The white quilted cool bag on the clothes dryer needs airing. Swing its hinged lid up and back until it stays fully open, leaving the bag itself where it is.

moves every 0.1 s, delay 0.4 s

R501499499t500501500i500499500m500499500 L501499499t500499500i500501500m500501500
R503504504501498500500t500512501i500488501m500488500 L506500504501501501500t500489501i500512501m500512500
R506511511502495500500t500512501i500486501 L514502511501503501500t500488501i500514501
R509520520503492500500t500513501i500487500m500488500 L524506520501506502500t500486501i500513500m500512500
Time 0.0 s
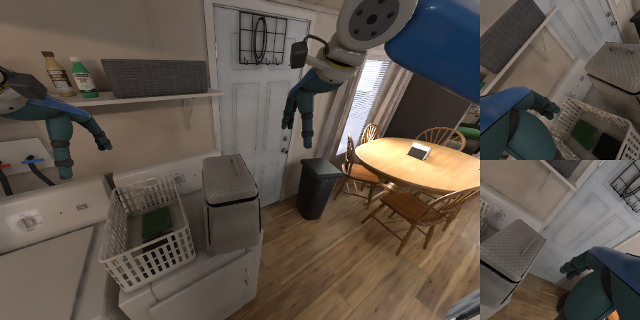C530 R533531337500600500488500599096t515488623i521606624m504606625e609517290 L421539322500600500512500401096t515512623i521394624m504394625e370534250

R513527528504490499500t500505500i500495500m500495500 L532508528502508503500t500487500i500512500m500512500
R515533534505487499500t500505500i500497500m500495500 L538510534503510504500t500489500i500505500m500512500
R516537537506485499500i500498500m500499500 L541511537504511505500t500495500i500505500m500505500
R516539538507484499500t500509500i500494500m500497500 L543513538504512505500t500499500i500501500
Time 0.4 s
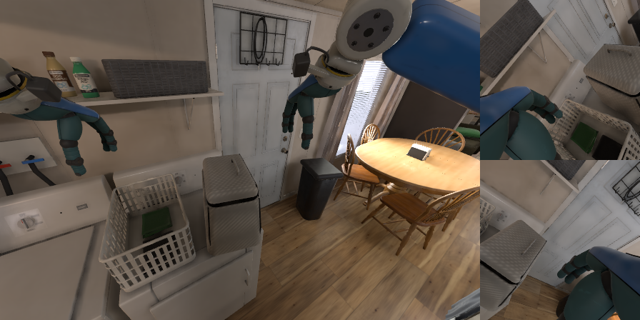C530 R534534341500600502484498599080t515499624i521593625m504595625e611519290 L424540325499600501509501400080t515501624i521407625m504405625e372535254

R515539537508483499500t500503500i500498500m500499500 L543513537504512505500t500495500i500505500m500501500
R514538535508482500500t500499500i500502500m500498500 L541513536504513505500t500501500i500501500m500501500
R512538534508482499500t500496500i500503500e506518499 L540513536504513505500t500495500i500504500m500503500
R510538532508482499500 L539514537504514505500t500501500i500499500m500501500
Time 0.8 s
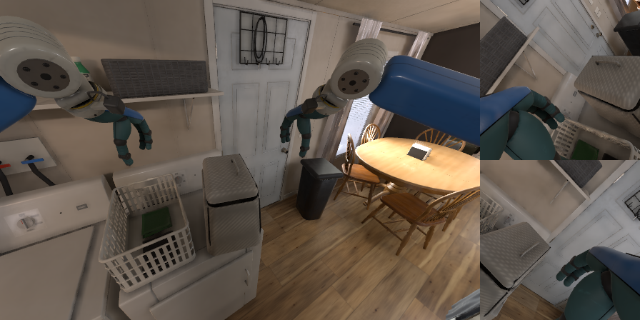C530 R539548355501600509465492593069t515505624i521588625m504590625e615527287 L439544340493600505494505400059t515490624i521416625m504416625e378538270

R508537531508481499500 L538516537505514505500i500499500m500501500
R507536529508481499500 L538517537505515505500
R506534527508481499500 L538518538505516506500
R504531524508481499500 L536518537505517506500
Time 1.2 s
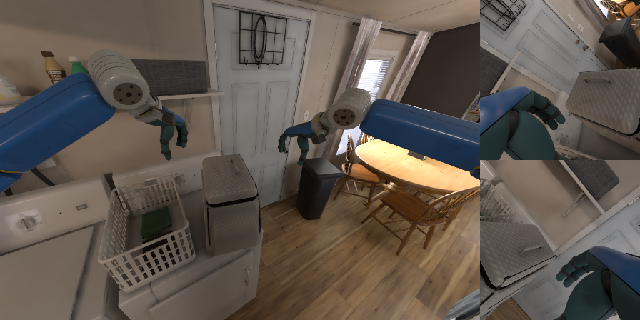C530 R544564371499598519443484580067t515506624i521588625m504589625e618535286 L455550356488599511476508403054t515487625i521419625m504417625e390541286

R503530522508481498500 L535519536506518506500e530507517
R501529519508481498500 L533520534506518506500
R499528516508481498500 L530520532506518507500
R498526514508481498500 L526521529506519507500
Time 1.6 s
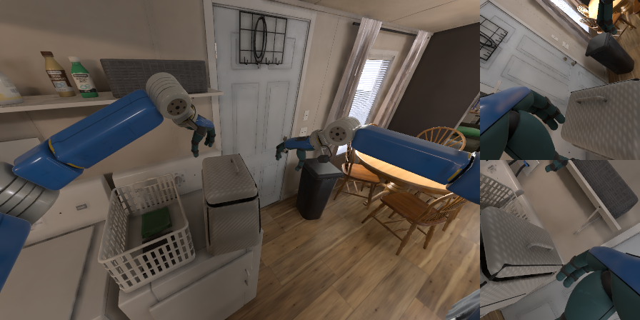C530 R547579383493596528424477560068t515505624i521588625m504588625e618544289 L471558372482596520455510411056t515489625i521418625m504418625e403544296

R497524513508482498500 L522520526506519507500
R495523510509481499500 L518521524506518506500
R493522507508481499500 L515520521505518506500
R492520505508481498500 L512521517505518507500
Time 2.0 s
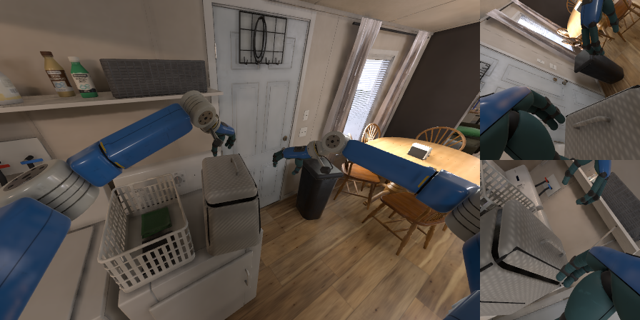C530 R548590391487593535412474539068t515505624i521588625m504588625e614556294 L483565385480593530436510424056t515489625i521418625m504418625e415547303

R491518503508482498500 L509520514506518507500
R490515501508483498500 L505519511505517506500
R491512499507485499500 L501516507504515505500
R492508498505488499500 L500512503504512504500
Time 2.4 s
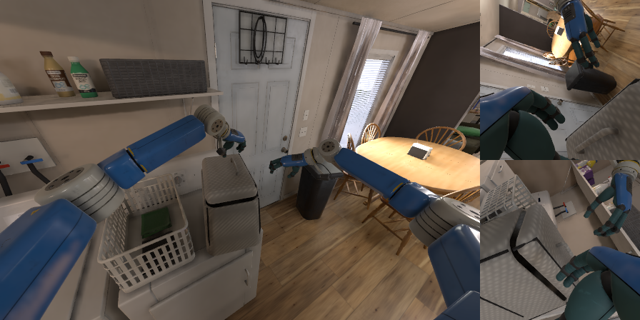C530 R546602396477589540404472507068t515505624i521588625m504588625e607567300 L493575397480588543415507447056t515489625i521418625m504418625e425551306

R493505497503491499500e487500508 L499508501503509503500
R495501497502495499500 L499504500502505502500
R498500497 L499501498501502501500
L499499497
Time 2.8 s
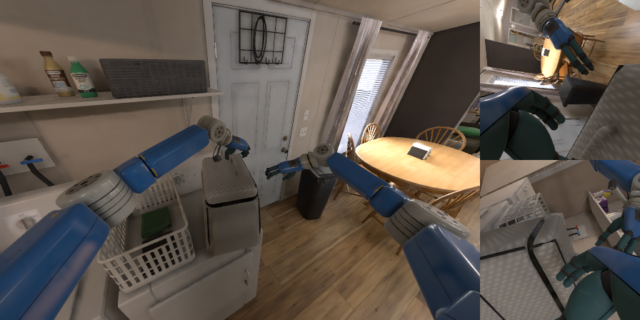C530 R542608397469585543405474482068t515505624i521588625m504588625e599573304 L495583403484584553405502468056t515489625i521418625m504418625e430555307

R499498498
hold
hold
hold
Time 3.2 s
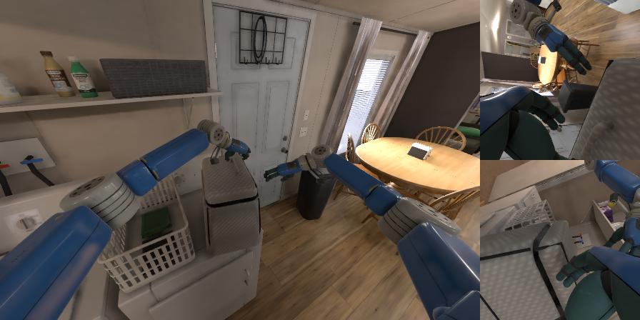C530 R541610397467584543406476476068t515505624i521588625m504588625e597573306 L496586403486582556403500474056t515489625i521418625m504418625e431557307

R498497498 L498497498
R498496497 L498497496
L498497496
hold
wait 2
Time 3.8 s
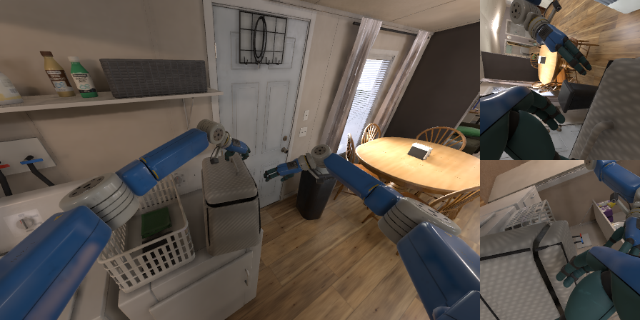C530 R541610397467584543406476476068t515505624i521588625m504588625e597573306 L495585403485582556403500474056t515489625i521418625m504418625e431557307

L498510502t500495500i500505500m500505500
L497521506
L497527508t500495500i500505500m500505500
L497525507t500496500i500505500m500505500
L498520505t500496500i500505500m500505500
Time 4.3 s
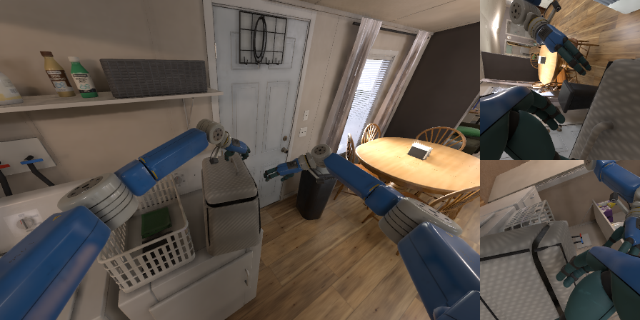C530 R541609397467584543406476476068t515505624i521588625m504588625e597573306 L495585403485582556403500474056t515489625i521418625m504418625e430557307

L498513502t500496500i500505500m500505500
L498507500t500496500i500505500m500505500
L498503499t500496500i500505500m500505500
Lt500495500i500505500m500505500
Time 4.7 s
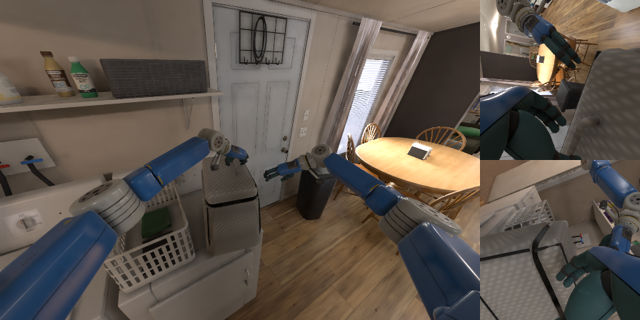C530 R541609397467584543406476476068t515505624i521588625m504588625e597573306 L495595406485582555403500474044t515483625i521424625m504424625e433562307

Lt500495500i500505500m500505500
Lt500495500i500505500m500505500
Lt500495500i500505500m500505500
Lt499495500i500505500m500505500
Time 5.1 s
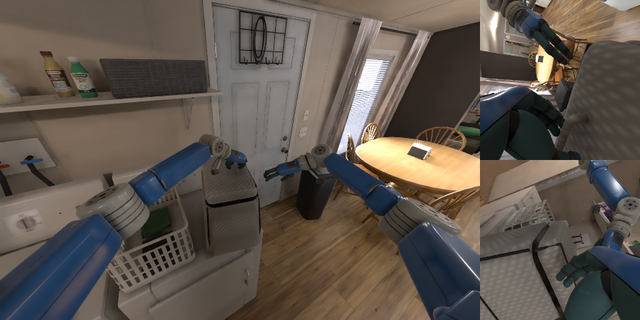C530 R541609397467584543406476476068t515505624i521588625m504588625e597573306 L494599408485582556403500474033t516479625i521431625m504431625e435564307

Lt499495500i500506500m500505500
Lt500495500i500506500m500501500
Lt500494500i500506500
Lt500494500i500506500
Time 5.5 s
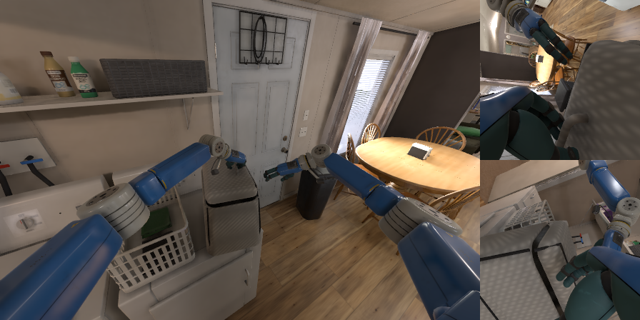C530 R541609397467584543406476476068t515505624i521588625m504588625e597573306 L494599408485582556403500474021t516473625i521437626m504437626e435564307

Lt500494499i500501499
Lt500494500i500500499
R497498497t500505500i500495500m500495500 L496496497500500498500t500497499i500506498m500502499
R496498497 L494491496501500495500t500494498i499510498m500504499
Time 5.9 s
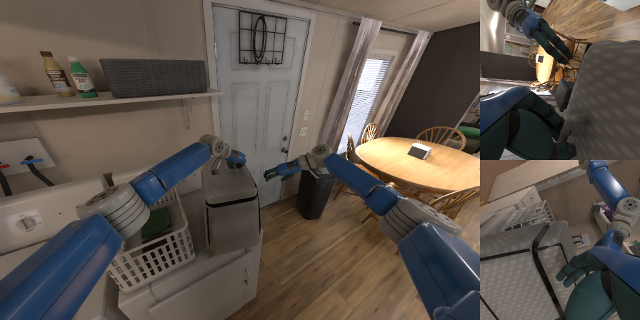C530 R541609397467584543406476476068t515505624i521588625m504588625e597573306 L494599408485582556403500474011t515466625i521443626m504439626e434564307

R496498497t500505500i500495500m500495500 L490485495503500491500t501491496i499513496m500506498
R496498496t500504500i500495500m500495500 L484480494504500486500i499511496m500505498e472506493
R495498496t500504500i500495500m500495500 L478476492505500482500t501489496e467511490
R495498496t500504500i500495500m500495500 L474474491505500480500i499508497m500502499
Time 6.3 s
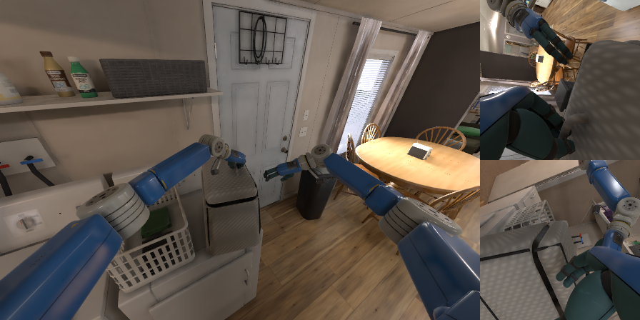C530 R540609397467584543406476476066t515506624i521587625m504587625e597573306 L494599408486582555403501474007t515462625i521443626m504438626e434564307

R486499491t500504500i500495500m500495500 L472476490505500480500
R471502484t500504500i500495500m500495500 L471478490506500480500
R461508481t500504500i500495500m500495500 L472480490506500480500
R459516483501499500500t500504500i500495500m500495500 L472483491505500481500
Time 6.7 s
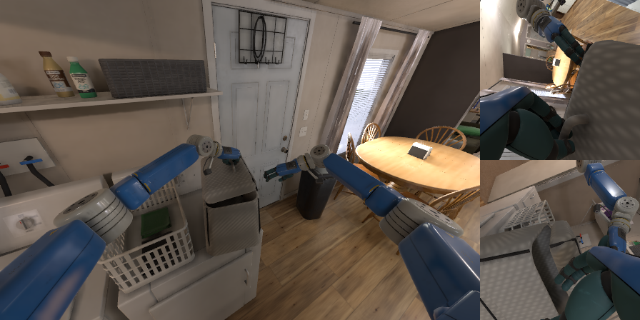C530 R539610396467584543406475476053t515512624i521580625m504580625e597573305 L489593406500581559405519475004t515463624i521446626m504441625e422567303

R466525489t500504500i500495500m500495500e488513504 L474486491504500483500
R476531497t500505500i500495500m500495500 L477489492504500486500
R486531502500500500500t500505500i500495500m500495500 L481492493503500489500
R491526503t500505500i500495500m500495500 L485494494503500491500
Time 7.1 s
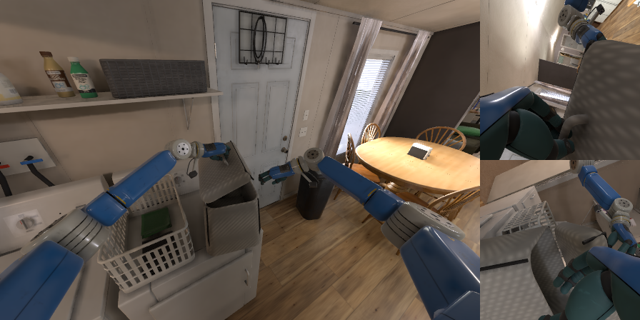C530 R530612392467584543406476476042t515517624i521574625m504574625e598576304 L480584404522573565414546477004t515462624i521446626m504440625e411576297

R496516502t500505500i500495500m500495500 L487495494502500493500
Rt500505500i500495500m500495500 L486495494502500494500
Rt500505500i500495500m500494500 L483494493502500494500
Rt500505500i500494500m500494500 L481494493502500494500
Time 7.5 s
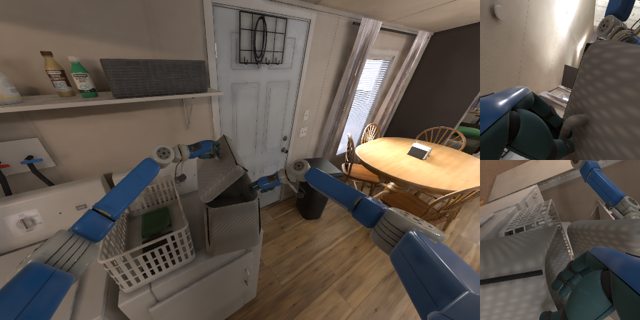C530 R520624391467584543406476475030t515522625i521567625m504568626e593582305 L472580402536563569426564480004t515462624i521446626m504440625e407585292

R498498498t499505500i500494500m500494500 L477495492502500493500
R498498498t499505500i500494500m500494500 L472496490502500492500
Rt500500499i500494500m500499500 L465498489503500489500e496515487
Rt500504499i500498499m500498499 L460501487504500487500
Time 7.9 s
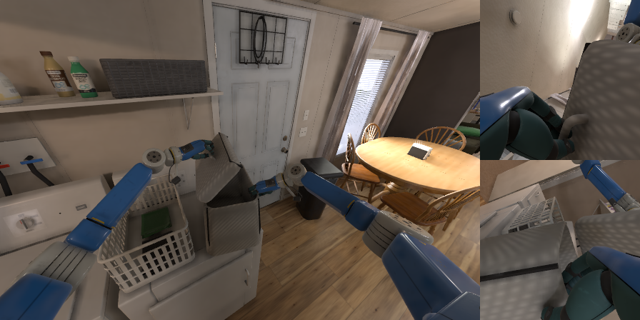C530 R519628392467584543406476475020t516527625i521562626m504562626e590584305 L468578401541558570431570482004t515462624i521446626m504440625e406589288

Rt501508498i500497498m500496498 L456505487504500486500
Rt501513497i500496498m500495498 L456510487504500486500
Rt501513497i499494498 L458514487504500486500
L460518487504500485500
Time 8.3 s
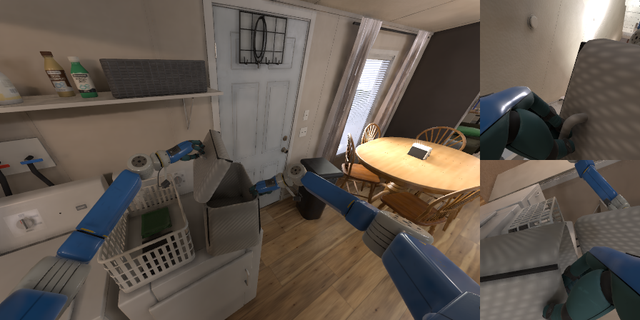C530 R519628392467584543406476475011t515530625i521555626m504557627e590584306 L456577398548550572441579484004t516463624i521446626m504441625e404595284

Rm500495497 L463521489504500486500
L469521490503500488500
L475519492502500490500
L481516494502500492500
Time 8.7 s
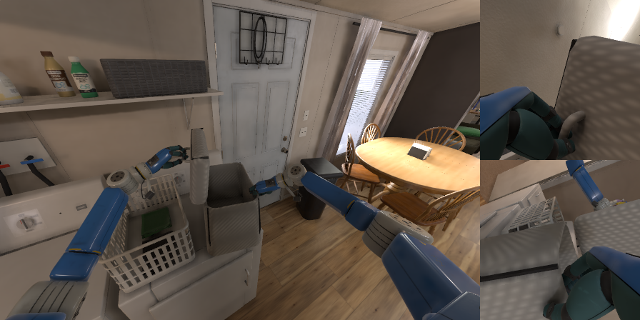C530 R519628392467584543406476475009t515532625i521554625m504557626e591584306 L442579394555537574456589488004t516463624i521446626m504441625e406604278

L486512495502500494500t499490497m500502499
L490509496501500496500
L494505497501500497500
hold
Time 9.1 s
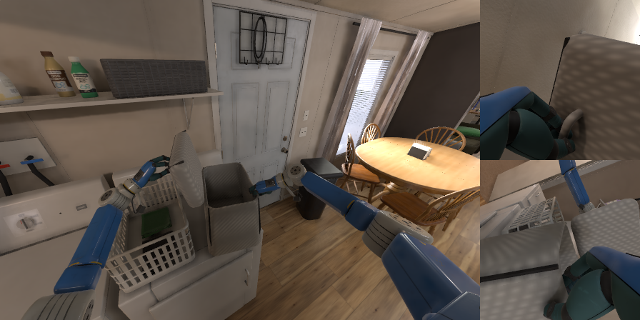C530 R519628392467584543406476475008t515532625i520554625m504557626e591584306 L427589390562521576475597493003t516462624i521447625m504441625e409609275

hold
hold
R500499499t501505499i500497499m500497499 L498499498t499495499i500503499m500501500
R500498499t500499500i501500500m500499500 L497499497t500499500i500501500m500501500
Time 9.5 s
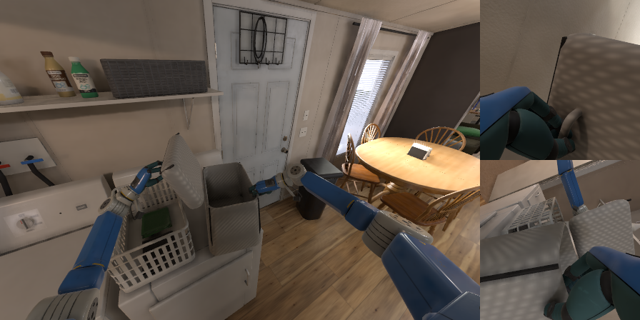C530 R519628392467584543406476475008t515533625i520555626m504557626e590584306 L423593389563515576482598496003t516462624i521447625m504441625e411609276

R499497498t500498500i500502500m500502500 Lt500502500i500498500m500498500
R499496498t500496500i499504500m500504500 L497499497t500504500i500497500m500496500
R499496498t501490500i500514500m500512500 L497498497t499511499i500487499m500490499
R499495498t501480500i500519500m500516499 L497498496t499522499i500476499m500483500e494498499
R499493498t501481500i500523500m500520499 L496497493t499524500i500470497m500479501e493499496
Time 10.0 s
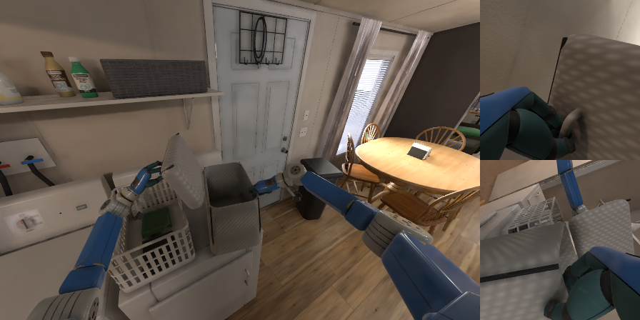C530 R519628392467584543406476475009t514532625i521555626m504558626e590584306 L423593389563515576482598496004t516462625i521446626m504440625e411609276

R500488498i500516499m501515499 L493497488i499480498m500486500e494502493
R501477498 L488494479i500493500m500493500
R502467497 L483493470i500502501
R507458493m500501500 L479490459
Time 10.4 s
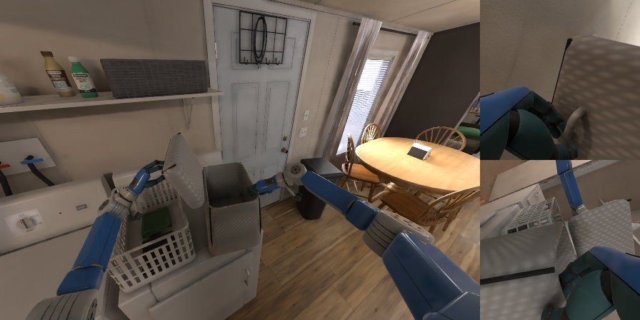C530 R519627392467584543406476475025t515525625i521564626m504566626e591583306 L422593388563515576482598496020t516470624i521436626m504433625e410609275

R515454489e519477496 L476488452
R526460482 L480489452
R534469478 L485490459
R536481478 L491492469e490504476
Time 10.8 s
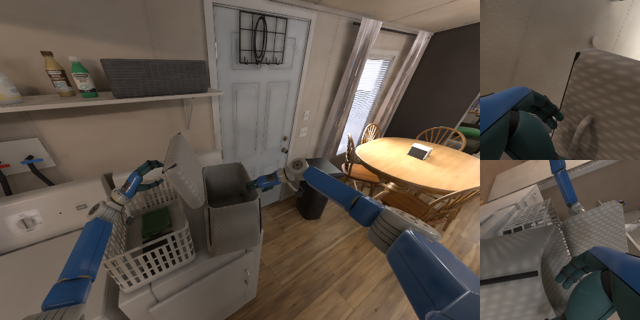C530 R520620391467584543406476475060t515509625i521584625m504584625e593580306 L418592381563515576482598495061t515491624i521414625m504416625e407612268

R533488482 L495493478e491501483
R526494486 L498497489e496501492
R518497490
R509498494
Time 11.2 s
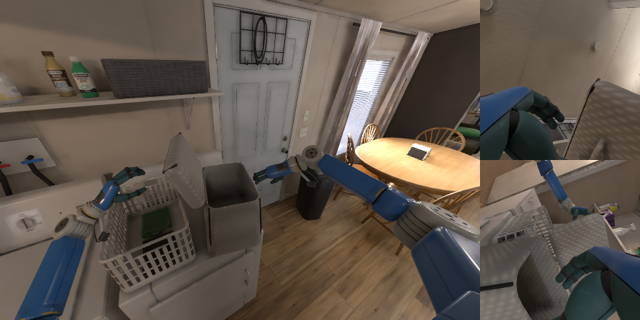C530 R529604386467584544406476475061t515509625i521584625m504584625e605572302 L410588363563515576482598495061t515491624i521416625m504416625e402618253

hold
hold
hold
hold
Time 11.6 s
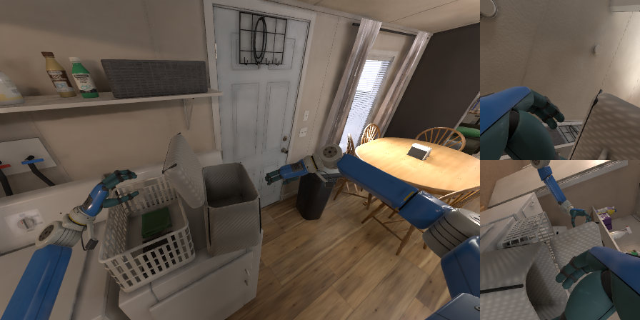C530 R540601380467584544406476475061t515509625i521584625m504584625e612570295 L407587358563515576482598495061t515491624i521416625m504416625e399618248

hold
R501499499
R502499499 L502499499
hold
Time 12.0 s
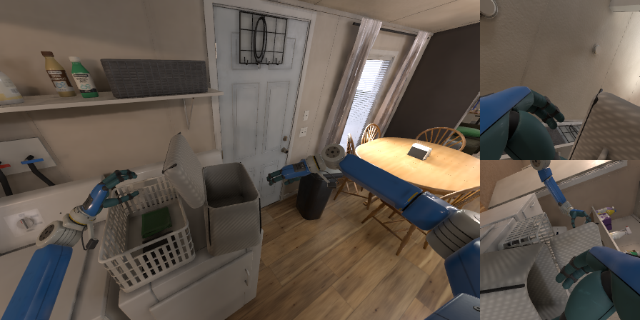C530 R541601379467584543406476475061t515509625i521584625m504584625e613570294 L408587358563515576482598495061t515491624i521416625m504416625e399618248

hold
hold
hold
hold
hold
